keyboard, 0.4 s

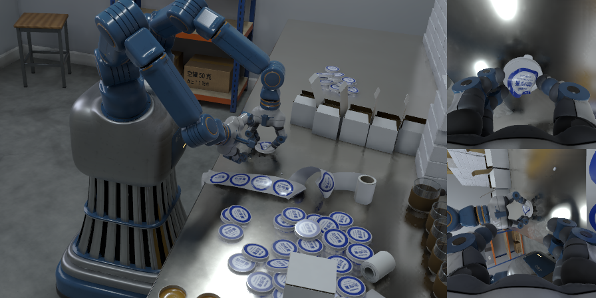R 103 686 1286, 56 44 71, -27 90 -34, 70, tips 0 -47 115, 15 45 117, -15 45 117. L 182 771 1441, 0 100 0, 93 0 -37, 42, tips 0 33 116, 15 -32 117, -16 -31 117. Camera 803, 3 49 87, 100 -6 0

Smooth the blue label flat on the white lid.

L> f2 z3 thumb 0 13 3 index 0 -11 3 middle 1 -12 3
